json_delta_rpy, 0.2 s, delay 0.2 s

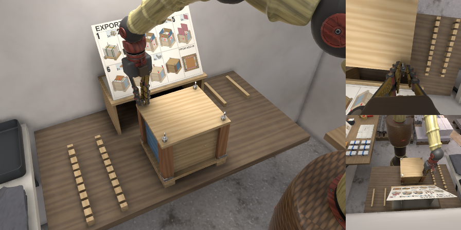R 788 31 263, 0 0 -100, 14 99 0, 16. Base. Camera 86 478 917, 57 -48 -67, -67 -75 -3

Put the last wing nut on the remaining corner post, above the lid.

{"arm": {"position": {"x": 0.2, "y": -0.4, "z": -0.1}, "rotation": {"roll": 0.2, "pitch": -0.1, "yaw": -5.8}, "grip": 0.00}}
